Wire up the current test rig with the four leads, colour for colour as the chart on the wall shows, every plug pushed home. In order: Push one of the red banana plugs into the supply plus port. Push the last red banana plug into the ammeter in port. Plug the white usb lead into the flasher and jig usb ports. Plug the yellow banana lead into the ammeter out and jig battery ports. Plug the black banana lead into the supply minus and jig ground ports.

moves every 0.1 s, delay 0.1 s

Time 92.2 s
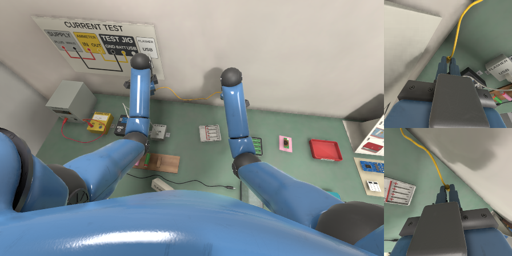C561 R548664375521592532569463563010e549642283 L447668390497598522539521410010e449638301

R480493500507506509500 L499491504503495490500
R486495501505504507500 L500493502503497493500
R492497500503503504500 L500495501502498495500
hold
hold
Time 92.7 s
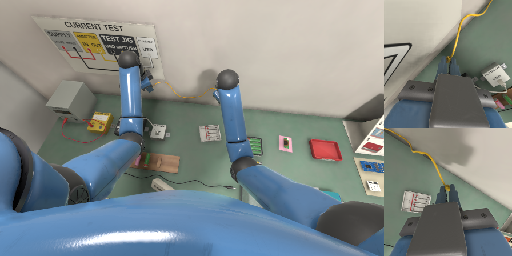C561 R539661374513591539579467552010e548643281 L446664391510596527548519414010e446638301

R500500500
hold
R500499500 L500499500
R500495500e500496500 L500496500e500496500
R500489500e500490500 L500489500e500489500
R500482500e500483500 L500482500e500483500
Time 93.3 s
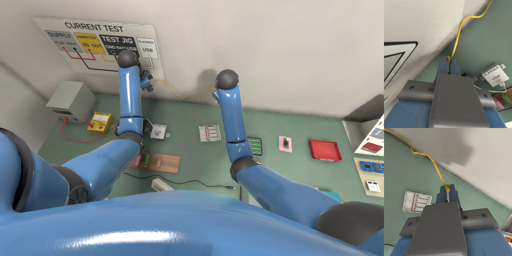C561 R539661374513591539579467552010e548642281 L446664391510596527548519414010e446637301

R500477499e500480501 L500477499e500480501
R500474499e500479502 L500474499e500479501
R500477499e500480501 L500477500e500479501
R500480500e500480500 L500480500e500480500
R500482500e500480499 L500481500e500481499
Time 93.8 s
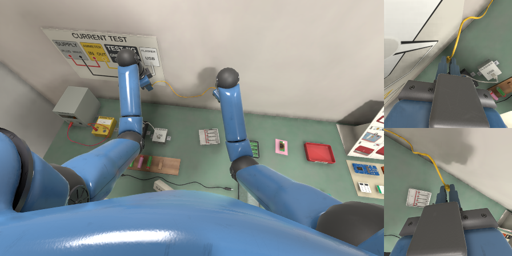C561 R539659374513591539579467552010e548643282 L446662391510596527548519414010e446638302

R500480500e500480500 L500480500e500480500
R500480500e500480500 L500480500e500480500
R500479500e500480500 L500479499e500480500
R500480499e500480499 L500480499e500480499
R500481499e500480499 L500482500e500480499
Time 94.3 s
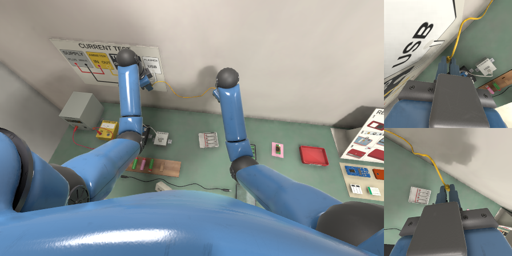C561 R539659374513591539579467552010e548642282 L446662391510596527548519414010e446637302

R500485500e501481498 L500485500e500481498
R500492500e501488498 L500491500e500488498
hold
hold
L500499500
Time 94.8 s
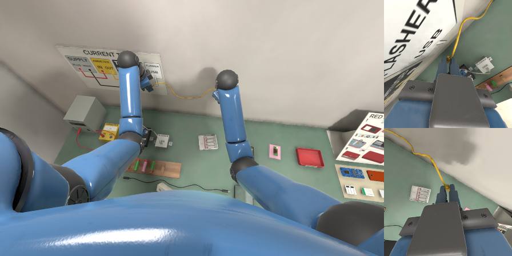C561 R539661374513591539579467552010e548643281 L446664391510596527548519414010e446638301

hold
hold
B499502501
B497507504
B493515509
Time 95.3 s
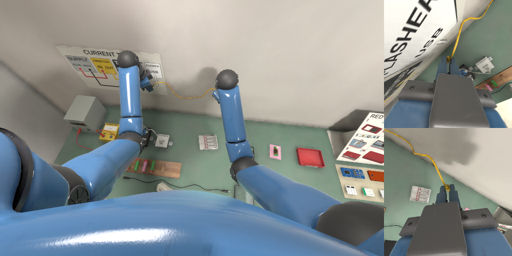C562 R539661374512591539579467552010e547643281 L446664391510596527548520414010e445637301

B489524515
B485531519
B483536522
B482540524
B481542525
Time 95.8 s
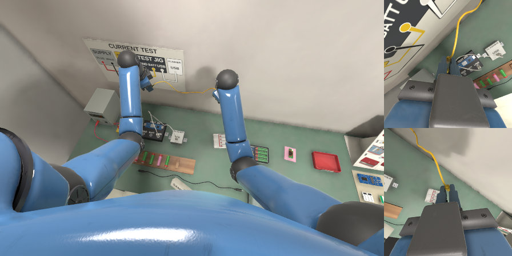C561 R539661375513591539579466552010e548643281 L446664391510596527548519414010e447637301

B480542525
B481540525
B482537523
B484532520
B487527517
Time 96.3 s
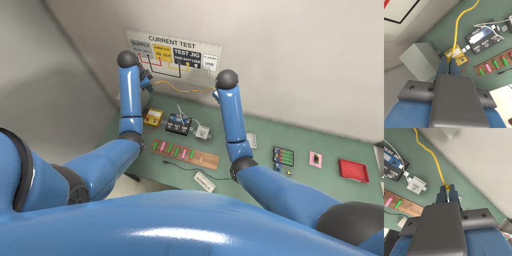C561 R540661375513591539579466552010e549643281 L447664391510596527548519414010e447638301

B491520513
B495513508
hold
hold
hold
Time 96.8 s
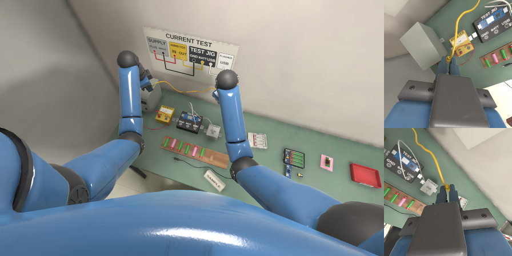C561 R539661375513591539579466552010e549643281 L446664391510596527548519414010e447638301

hold
hold
hold
hold
hold
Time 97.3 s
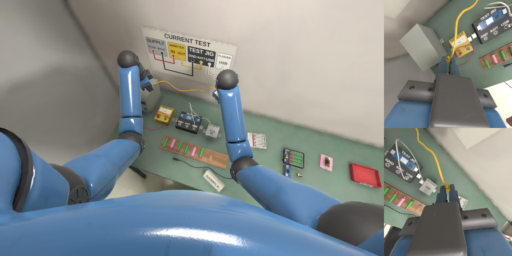C561 R539661375513591539579466552010e548643282 L446664391510596527548519414010e447638302

hold
R502500500
hold
hold
hold
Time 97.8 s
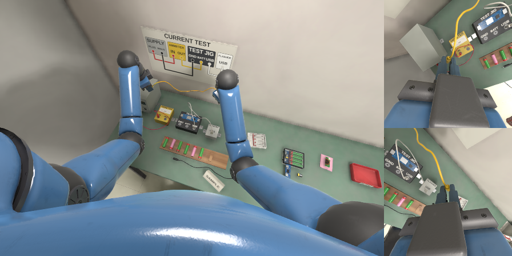C561 R539661374513591539579467552010e548643281 L446664391510596527548519414010e446638301

hold
hold
hold
R497499500501501501500 L500498501501499498500
R493497500503502503500 L500495501501498496500
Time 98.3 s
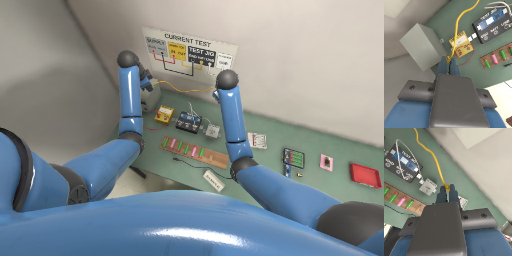C561 R539661374512591540579467551010e548643281 L446664391511595528549519415010e446638301

R486494500505504506500 L499491502502497493500
R480492499506507509500 L499488504504495490500
R476490500508508511500 L499486505505494488500
R473489501510509512500 L499484505505493486500
R472490500510509513500 L500485505505493486500
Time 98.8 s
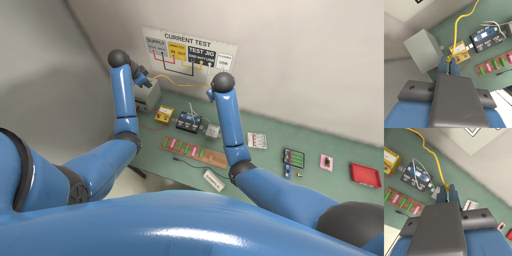C561 R527656375503586551590476536010e546644278 L446657394526589537560514422010e442638301

R472492499509509513500 L501488505505493486500
R470498499509509513500 L503493503505493485500
R469506499509509512500 L505500501505493486500
R469516499509508510500 L508512498505494488500
R470527498507506509500 L512524495504495490500
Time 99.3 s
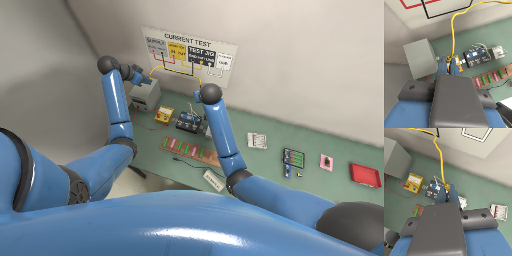C561 R512656374494577564598492518010e544647272 L447655395541578548572505430010e440640296

R473537498505504507500 L515534491502497493500
R477544497503503504500 L518542489502498495500
R480547497502501502500 L518547488
R483548496501500501500 L517548486
R486548495 L514548484
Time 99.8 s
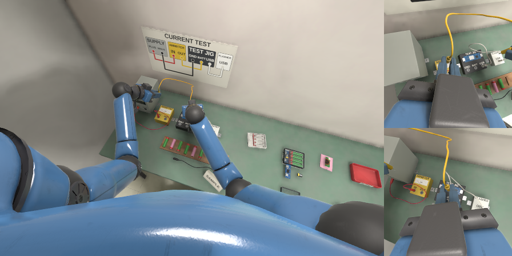C561 R498682373492571570599500512010e543649263 L457680389546571553575500434010e445648280

R489548493 L510547482
R493544491 L504543481
R496539489 L500538482
R498531490 L498530484
R499523492 L497523487
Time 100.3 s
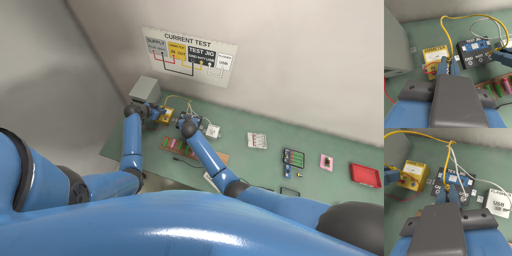C561 R494705368491571570599500512010e543650261 L460702380546571553575500434010e447652270

R500514495 L498515493
R500508497 L499508496
hold
hold
R500499500
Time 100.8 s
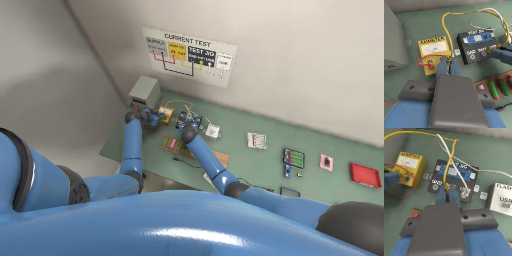C561 R494710366491571569599500512010e543650261 L459707377546571553575500434010e447652269

L500500500
hold
hold
hold
hold
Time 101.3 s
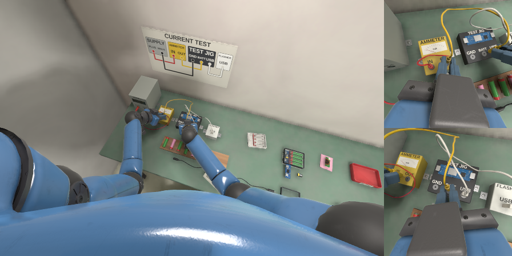C561 R494710366491571569599500512010e542650261 L459707377546571553575500434010e447652269

R499502500 L500502499500500499500
R499505500 L500505499501500498500
R499505500 L499505500
R500505500 L499505500
R500505499 L500505500
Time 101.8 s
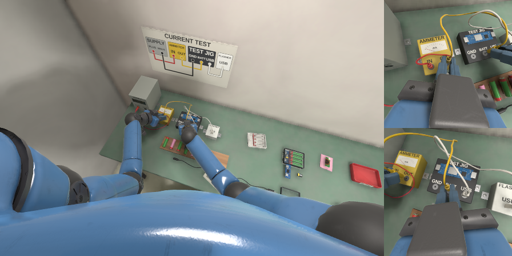C561 R493712367491571570599500512010e542650262 L459709377547570554575500434010e447652269

R501506499 L501505499
R501507499 L501506499
R501508499499501500500 L500508499499500500500
R502511499498501499500 L501511498498500501500
R503513498497501499500 L501513497497501501500
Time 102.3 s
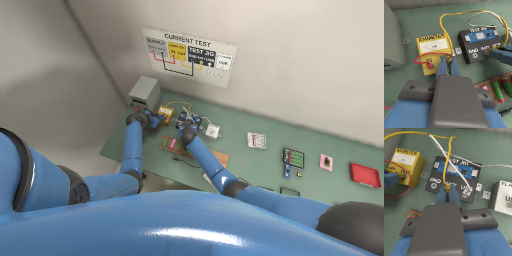C561 R493715367492571570599500512010e541649263 L459712378547570554575500434011e446652271

R504515497496501499500 L502515497497501501500
R505517498495501498500 L502518496496501502500
R505516497
hold
R503511498497500499500 L502509497497500500500
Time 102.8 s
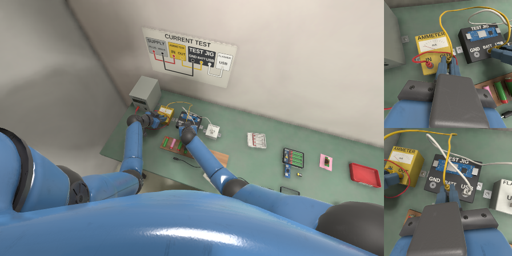C561 R494716368492572569599500511010e540649265 L459714379547570554575501434011e446652272

R501505499499499500500 L501504499498500500500
R500501500500499500500 L500501500498500500500
R500498501 L500498500499500500500
R500497501500500500500 L500497500
L500497500501500499500
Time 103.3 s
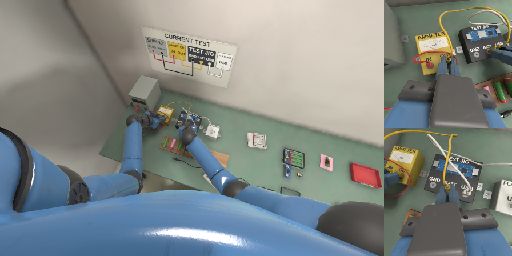C562 R494716366491572569599500512010e541649262 L459713377547570553575500434011e446652269

L500497500501500499500
hold
R500499499500500500500 L500499499
hold
hold
L500499499500500500500
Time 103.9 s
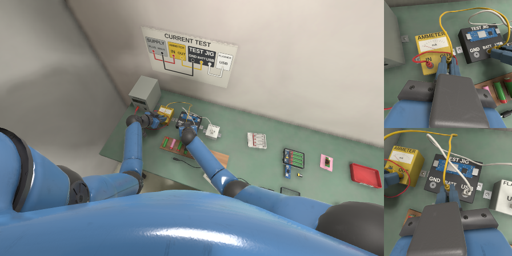C562 R494716366492572569599500512010e541649262 L459713377547570554575499434011e446652270

hold
hold
hold
hold
R500499499500500500514 L500499499500500500514
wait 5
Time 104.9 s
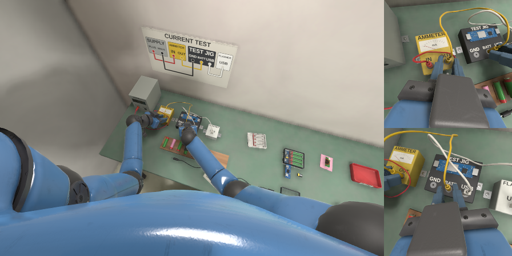C561 R493715366492572569599500512024e541649263 L459713377547570554575500434025e446652270

hold
R500498499 L499498499
R500495497501500500500 L497495498
R501490492 L495490494
R503485486500499499500 L493485489500498500500
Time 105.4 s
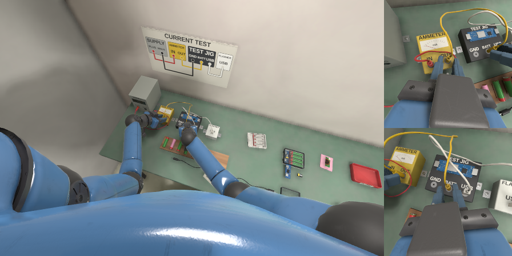C562 R494714365492571570599500512024e542650261 L458712376547570554575499434025e446652269

R508480480497497498500 L494480484500495500500
R514478474495496496500 L498476481499492500500
R521481471493495493500 L502477480497488499500
R527485471490493491500 L507481480496485499500
R531490471489492490500 L509487481496483499500
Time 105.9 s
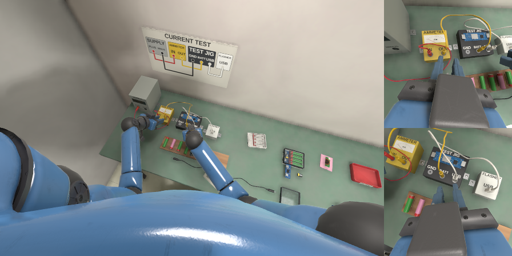C561 R503703351494579561597492521024e551653249 L457699366537572559586497450025e450654253

R534495471488492490500 L509492483497482499500
R536499471488492490500 L509496484497482500500
R537500471488492490500 L508499484496482500500
R538501471487492489500 L508501484496481499500
R539502471487492489500 L508503484496481499500
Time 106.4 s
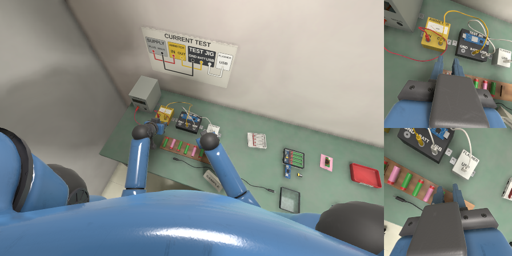C561 R521701336501590543591481538024e556654241 L462697357518576563598494480025e451654241

R540502471488492489500 L507504484497482499500
R540503470488492489500 L506505483497482499500
R540503470487492490500 L507505483496481499500
R540502471487492490500 L507506483496481499500
R540502472488492489500 L507506484497481499500
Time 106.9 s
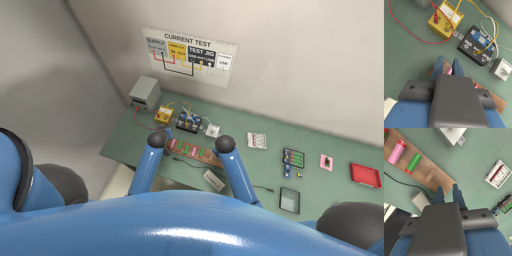C561 R543702320514597522579476557024e560654232 L466700348496580560598493516025e447653236

R540503472488492489500 L507507483497481499500
R540503471487492489500 L507507483497482499500
R540503471487492489500 L508507482497482499500
R540504472488492489500 L508508482497481499500
R540504472488492489500 L508509482497481500500
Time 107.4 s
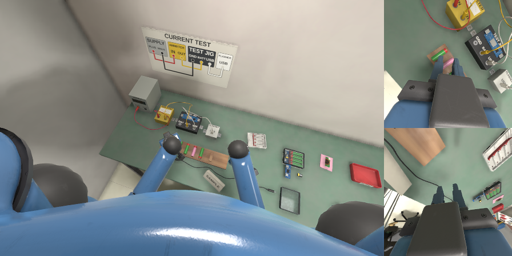C561 R567704302533594502562477575024e560653223 L471704337475583550584493553025e445653239

R539505472487492490500 L508510482497482500500
R539506472487492490500 L508511482497482499500
R538508474488492489500 L508511482497481499500
R536510474488492489500 L508512482497481500500
R535512475488492490500 L508513483497482500500
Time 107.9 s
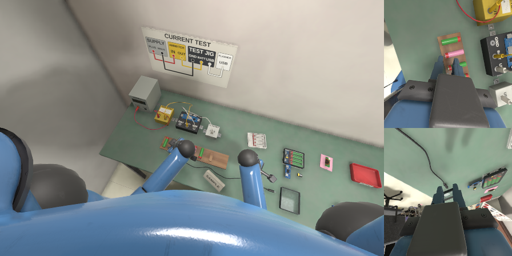C561 R588708288551585487545486588024e558651216 L475710327460585534560496580025e448654246

R534516476488492490500 L508514483497482500500
R531517479488492490500 L507514484498483500500
R526517483490493492500 L507513486498485500500
R519514487493495494500 L505510490498488499500
R512509491495496496500 L503506494499492499500
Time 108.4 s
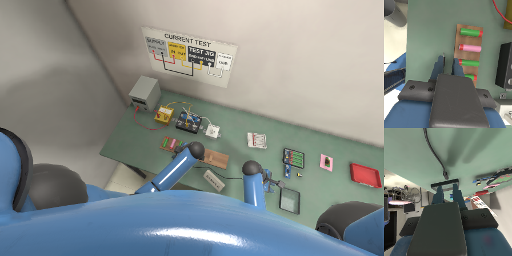C561 R603716277565573479532498595024e554651213 L479717319453586517534500594025e453654251

R506505496497498497500 L501503496
R502502499499499499500 L500501498500499500500
hold
hold
R500500500500500500495 L500500500499500500495
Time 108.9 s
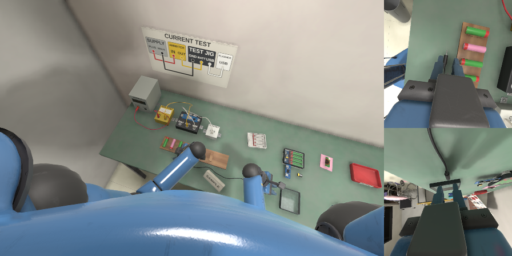C561 R605718276567571479530500595024e554651214 L479718318452586515530500595025e453654252

R500503500 L500503499
R500507501 L500507498500500500500
R500511502 L499511498
R500514502500501500500 L498514498
R500513502 L499513499
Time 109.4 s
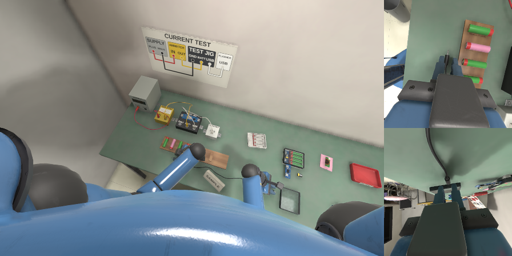C561 R605722277567571479530501595019e554651215 L479722318452587515530500595020e454654252

R500510501 L500511500
R500506500 L500507500
R500503500 L501503500
R500501500
hold
